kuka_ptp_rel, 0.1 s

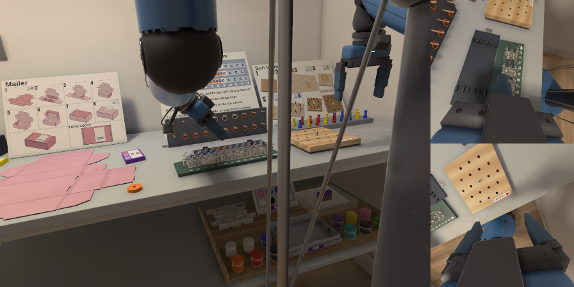R joints -5 -2 119 -1 -109 5, 435 -187 163, 14 0 -99, 0 -100 0, 94. L joints 19 -4 95 42 -91 -90, 441 182 79, 22 -63 -74, -95 -32 -1, 0. Torso joints 755. Base. Camera -223 172 250, 96 4 -28, 2 -100 -8

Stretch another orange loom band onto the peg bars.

R: PTP_REL {A1 0.03, A2 0.06, A3 -0.10, A4 0.01, A5 0.01, A6 -0.02}
L: PTP_REL {A1 -3.43, A2 1.11, A3 1.20, A4 -2.75, A5 1.00, A6 3.37}
